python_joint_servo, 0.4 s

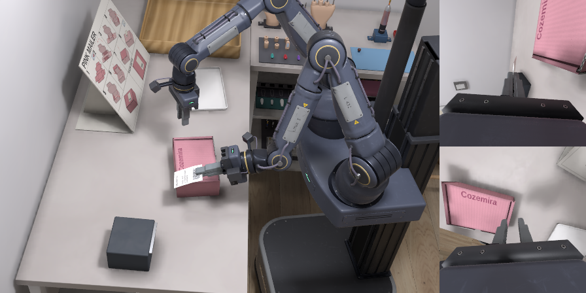R joints -13 43 4 75 -23 70 9, 547 -105 145, 0 0 -100, 31 -95 0, 22. L joints -57 52 -53 134 2 -56 -70, 522 117 142, 94 -11 -31, -31 3 -95, 0. Torso joints 473. Base. Camera 705 1253 1393, -14 -69 -71, -99 15 5
right.servo_j([-0.236, 0.743, 0.076, 1.315, -0.410, 1.216, 0.148])
right.gripper.move(0.022)
left.servo_j([-0.990, 0.908, -0.920, 2.334, 0.029, -0.970, -1.218])
left.gripper.move(0.000)
torso.move(0.473)
base.move(0.000, 0.000, 0.000)

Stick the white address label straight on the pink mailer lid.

right.servo_j([-0.235, 0.743, 0.076, 1.314, -0.409, 1.216, 0.147])
left.servo_j([-1.359, 1.081, -0.827, 2.299, 0.587, -0.790, -1.301])
